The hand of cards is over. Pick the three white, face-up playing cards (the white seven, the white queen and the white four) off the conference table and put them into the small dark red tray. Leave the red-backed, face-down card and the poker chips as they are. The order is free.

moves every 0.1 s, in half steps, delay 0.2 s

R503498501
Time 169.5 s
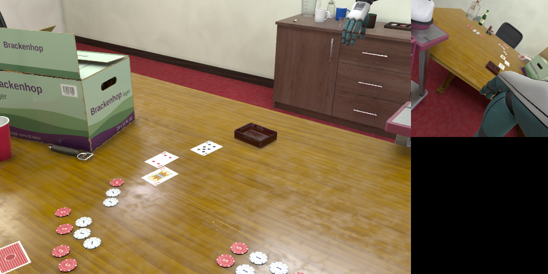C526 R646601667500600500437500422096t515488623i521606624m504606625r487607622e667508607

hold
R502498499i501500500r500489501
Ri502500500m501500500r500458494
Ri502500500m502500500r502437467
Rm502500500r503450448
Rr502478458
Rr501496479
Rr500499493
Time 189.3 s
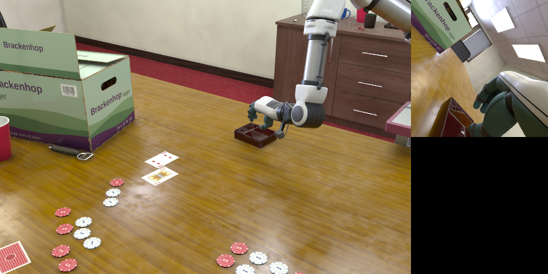C526 R543644567484577561438444554026t515526624i523567625m506567625r490540566e593531553

R504442480500494500500e530456499
R468448476496484502500e530462501
R437462471494474505500e520476504
R419478471491468509500e507492510
R413490471491466509500e499506516
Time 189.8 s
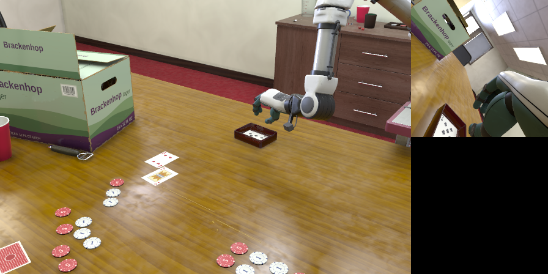C526 R541634561479578559434444550026t515526624i523567625m506567625r490540566e599522552

R406496472491464509500e492514520
R404500471489464510500e489520523
R406504472488464508500e485526525
R406510472488464508500e480534528
R406514472489464510500e476544529
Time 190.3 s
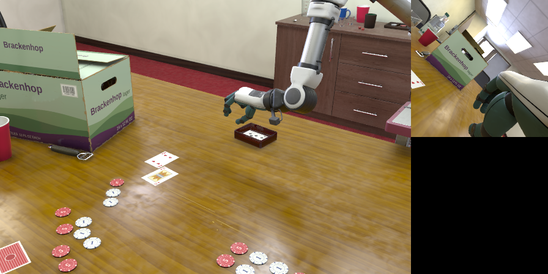C526 R516633552457580542425443533026t515526624i523567625m506567625r490540566e597526557

R409520473491464509500e472554529
R407524474491464509500e469562533
R410526475489466510500e469570533
R413528476489466510500e469576533
R418528478490468507500e471578532
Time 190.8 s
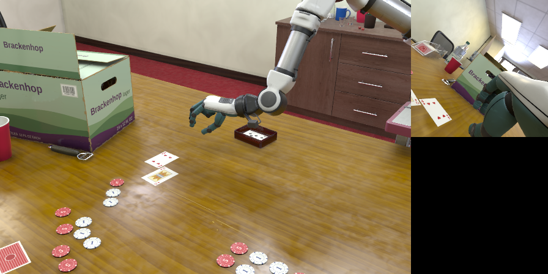C526 R490638543442579519421440513026t515526624i523567625m506567625r490540566e591539564

R430524481492474506500e476574527
R451516486494482505500
R478506495495490504500
R496500500
hold
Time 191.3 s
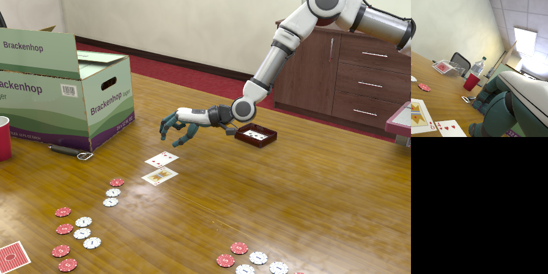C526 R471644537436577501423436500026t515526624i523567625m506567625r490540566e586554569

hold
R487512500
R470528497
R462536496
R466532499
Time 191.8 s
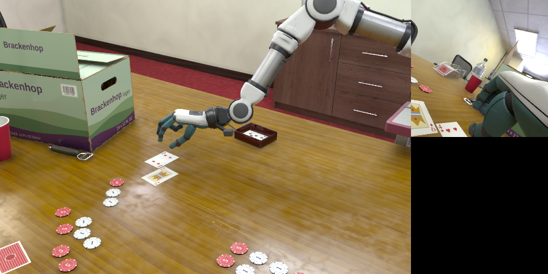C526 R469647537436577499423436500026t515526624i523567625m506567625r490540566e584559568

R481526498
R497520504
R516508519
R532502538
R547498559500498500500e523486556
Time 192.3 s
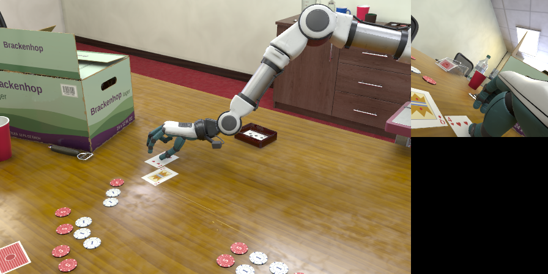C526 R463655537436577499423436500024t516529624i523567625m506567625r490540566e581566567

R557498575t499496501e530482570
R564496585500498500500t499495501e537480575
R567498587500498500500t499494501
R569498591500496500500
R572498592t499493501
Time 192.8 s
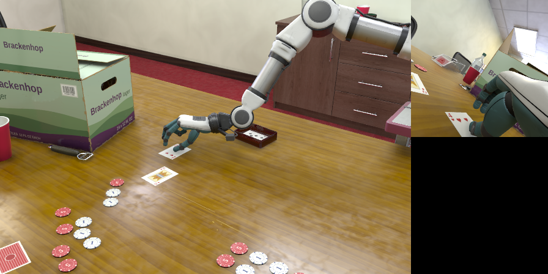C526 R476655555435576499424435499023t516529624i523567625m506567625r490540566e590561584

R572498589t498493501e550486571
R574498588500498500500e555488571
R576500588t498493501e555488567
R578500582500496500500t498493501e557488561
R582500582t498492501e560488560
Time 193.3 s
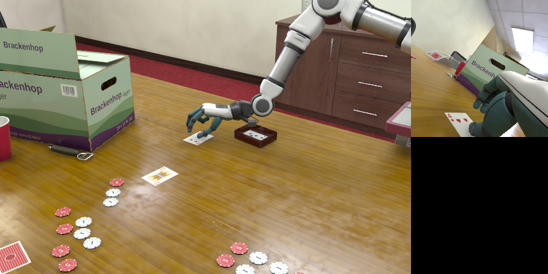C526 R495655579435576498424435497024t515528624i523567625m506567625r490540566e603555603

R586500580e563488556
R587500573499498498500t498491501e563488552
R591500572499496498500e566488548
R598500568e568488547
R600500560500498500500t498491501
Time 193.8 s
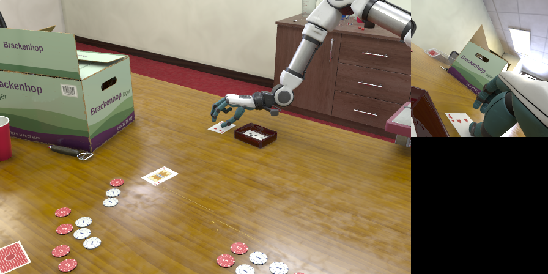C526 R516655599436576496424436496024t515528624i523567625m506567625r490540566e620551617

R604500554500498500500t498491501
R606500548
R609502540500496500500t499490501
R609502531e569490528
R611502526e570488526
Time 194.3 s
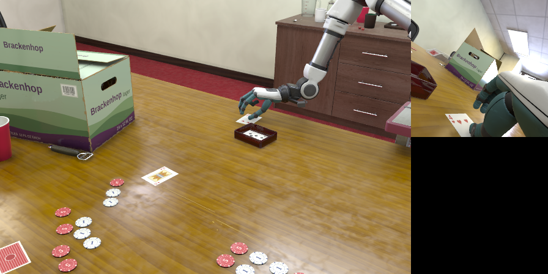C526 R542655614435576495424435494025t514527624i523567625m506567625r490540566e637547626

R604500518499498498500t500490502e561488519
R589500510e549490514
R569502504500498500500t500490502
R538502501
hold
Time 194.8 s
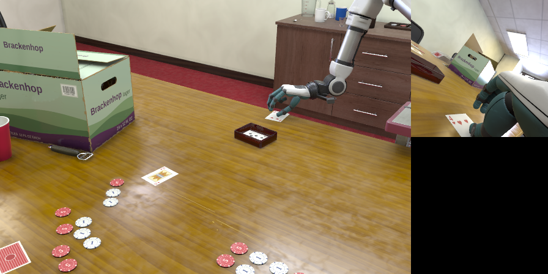C526 R567655619436576494424435493025t515527624i523567625m506567625r490540566e652543630

Rt500488501
hold
R504500503
R509500509t500487502
R513500514
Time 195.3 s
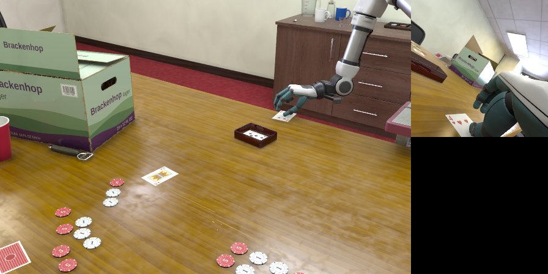C526 R570655619436576494424435492024t515528624i523567625m506567625r490540566e653543631

R507498510
R496494502t498487501
R487488495t497488501
R479480493
R471474492t497494500
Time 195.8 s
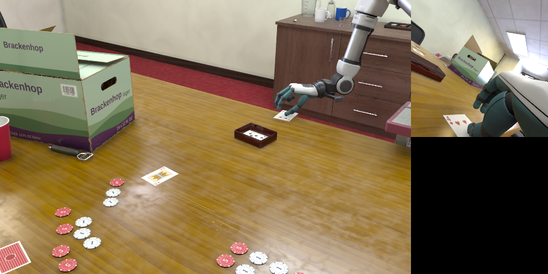C526 R571654620436576493424436493029t517523625i523567625m506567625r490540566e653542630

R474472493500498500500t499504500
R490478503499490503500t501509499
R511490514497480508500t501510499
R528498526495472509500
R536498533494468510500
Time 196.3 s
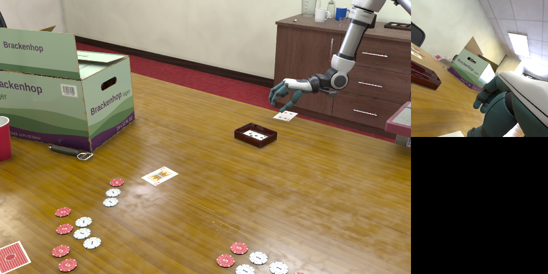C526 R566649620435576490425435489031t514522625i523567625m506567625r490540566e652540629

R543498537495466512500
R547502542495464512500
R548504543495464512500e515550526
R546504540494464510500
R538514533492464511500
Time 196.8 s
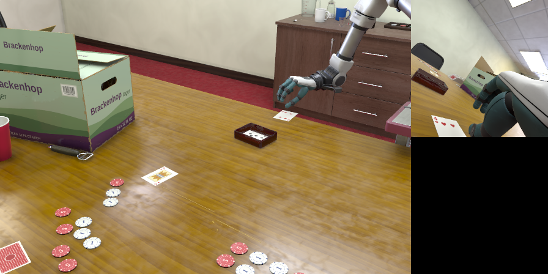C526 R576649628435568466438427471026t515526624i523567625m506567625r490540566e657549635

R527528524493464512500
R516540514495466512500
R506544504495468509500
R493536490496476506500
R483522479498486505500
